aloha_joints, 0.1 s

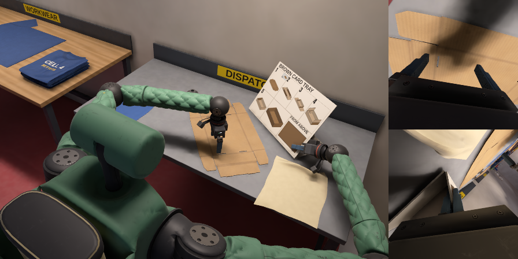R joints 64 55 -68 89 127 -48 -30, 889 -270 48, 27 85 -46, -72 49 49, 3. L joints 81 35 -83 110 83 -94 27, 711 52 47, 0 0 -100, 73 68 0, 110. Torso joints 549. Base. Camera -254 -439 1054, 64 41 -65, 55 -83 2
[1.411, 0.611, -1.447, 1.919, 1.447, -1.645, 0.477, 1.00, 1.111, 0.966, -1.178, 1.554, 2.220, -0.844, -0.516, 0.03, 0.549, 0.000, 0.000, 0.000]

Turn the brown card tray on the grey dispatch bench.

[1.411, 0.611, -1.447, 1.919, 1.447, -1.645, 0.477, 1.00, 1.094, 0.982, -1.167, 1.582, 2.226, -0.828, -0.525, 0.00, 0.549, 0.009, 0.000, 0.000]
